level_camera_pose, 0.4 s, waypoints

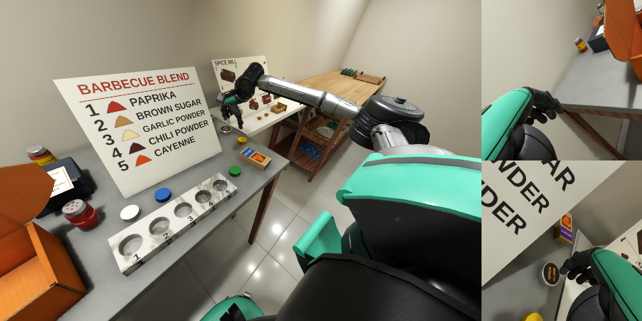R -1 316 593, 19 97 15, -65 0 76, 77, tips 15 1 124, 21 93 125, 4 93 125, -12 94 122, -27 95 107. L -695 253 -198, 0 97 25, 2 25 -97, 77, tips 15 -1 124, 21 -93 125, 4 -93 125, -12 -94 122, -28 -95 107. Base. Head -41 35. Camera 425, 6 66 75, 100 -10 0
R500579398519597515435500576077t500500500i500500500m500500500r500500500l500500500 L326563200500597525502525403077t500500500i500500500m500500500r500500500l500500500 B500500500 E500500

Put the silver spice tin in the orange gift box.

R500579398518597515435501576077i500500501 B499453535
